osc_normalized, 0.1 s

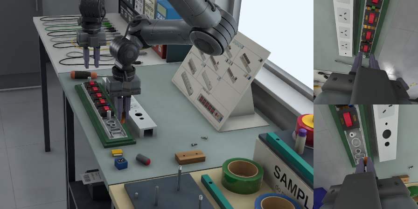R 121 -20 77, 0 0 -100, 100 -1 0, 10. L 100 300 120, 0 0 -100, -100 1 0, 25. Base. Camera -280 -1317 786, 33 83 -44, 94 -34 5

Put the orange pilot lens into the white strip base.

[-0.036, 0.033, -0.030, 0.000, 0.000, 0.000, 1.00, 0.000, 0.000, 0.000, 0.000, 0.000, 0.000, 0.48, 0.000, 0.000, 0.000]
